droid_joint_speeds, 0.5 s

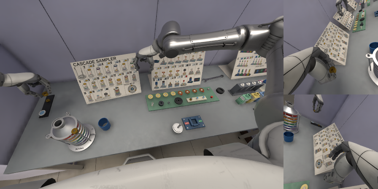R joints 79 63 -80 121 76 -43 21, 601 -100 1072, 0 0 -100, 51 86 0, 57, tips 13 14 134, 25 88 136, 7 88 135, -11 44 71. L joints 9 87 -10 121 94 -54 -12, 525 428 1053, 1 0 -100, -72 69 0, 17, tips 16 -33 134, 26 -68 136, 7 -66 135, -11 -45 65. Torso joints 795. Base. Camera 128 -10 1484, 58 -9 -81, -16 -99 0

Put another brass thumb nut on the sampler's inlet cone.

[0.00, 0.00, 0.00, 0.00, 0.00, 0.00, 0.00, 0.45, 0.000, 0.000, 0.000, 0.000, 0.000, 0.000, 0.000, 0.000, 0.000, 0.000, 0.000, 0.000, 0.01, 0.04, 0.18, 0.20, 0.48, -0.25, -0.55, 0.98, -0.002, 0.011, 0.004, 0.000, -0.003, 0.002, 0.001, -0.003, 0.003, 0.000, -0.004, -0.006, 0.000, 0.000, 0.000, 0.000]
